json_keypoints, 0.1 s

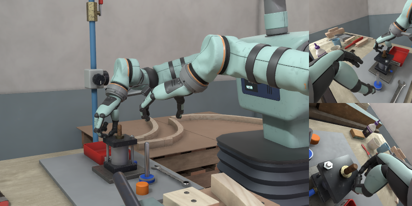R 549 -45 110, 0 1 -100, 82 57 1, 5, tips 14 26 91, 15 50 92, 6 37 62. L 448 130 200, -11 -56 -82, -98 20 0, 60, tips 12 -3 105, 20 -75 105, 6 -76 105. Base. Camera 705 865 346, -30 -94 -15, -95 31 0
{"right": {"points": [548.6, -45.8, 230.3, 538.9, -52.2, 110.2, 559.1, -38.2, 110.4], "thumb": [14.3, 26.0, 90.8], "index": [15.1, 49.6, 91.8], "middle": [5.5, 36.9, 62.0]}, "left": {"points": [461.6, 197.2, 298.2, 409.0, 137.7, 199.7, 487.5, 121.8, 199.9], "thumb": [12.3, -2.8, 104.9], "index": [20.4, -75.3, 105.1], "middle": [5.6, -75.6, 105.2]}, "base": [0.0, 0.0, 0.000]}

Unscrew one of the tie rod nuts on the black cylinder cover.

{"right": {"points": [550.0, -45.2, 229.6, 539.4, -53.1, 109.7, 560.4, -38.1, 109.6], "thumb": [14.3, 25.0, 90.8], "index": [15.1, 48.6, 91.8], "middle": [5.5, 37.0, 62.2]}, "left": {"points": [461.8, 197.0, 298.1, 409.0, 137.6, 199.6, 487.8, 121.7, 199.8], "thumb": [12.4, -2.5, 104.8], "index": [20.4, -74.9, 105.1], "middle": [5.6, -75.8, 105.3]}, "base": [0.1, 0.0, 0.000]}
